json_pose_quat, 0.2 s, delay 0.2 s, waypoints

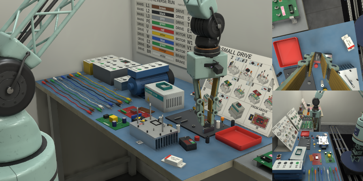R 741 12 127, 1 -1 -100, -93 36 -1, 23. Base. Camera -235 -977 734, 53 78 -34, 82 -57 -3
{"arm": {"position": [0.741, 0.012, 0.127], "rotation": [0.002, -0.567, 0.824, -0.007], "gripper": 0.023}, "base": [0.000, 0.000, 0.000]}

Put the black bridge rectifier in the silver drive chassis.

{"arm": {"position": [0.699, 0.134, 0.144], "rotation": [0.002, -0.650, 0.760, 0.000], "gripper": 0.015}}
